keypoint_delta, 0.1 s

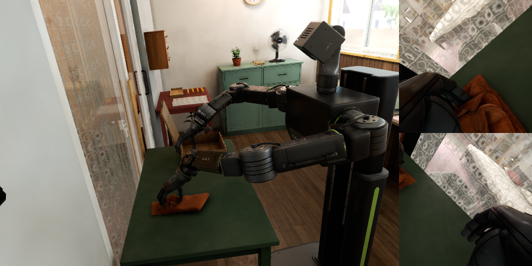R -110 532 1067, -8 100 -1, -98 -8 -16, 45, tips 13 10 105, 18 68 105, 4 69 105, -10 69 102, -23 71 92. L -168 626 840, -7 100 -1, 99 7 14, 50, tips 12 -8 104, 18 -71 106, 3 -70 105, -11 -71 102, -23 -73 92. Base. Camera 655, -4 38 92, 100 9 0

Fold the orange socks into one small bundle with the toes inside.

R500500500496500499504501501t500500500i500500500m500500500r500500500 L502492495505500502496500500t500500500i500500500m500500500r500500500l500500500 B500500500
